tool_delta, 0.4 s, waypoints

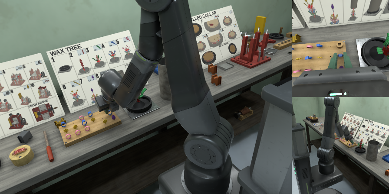R -209 532 745, -27 83 49, 87 0 49, 19. Base. Camera 584, -6 54 84, 99 10 0

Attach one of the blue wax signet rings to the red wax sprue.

R499500501501499500481 B500500500
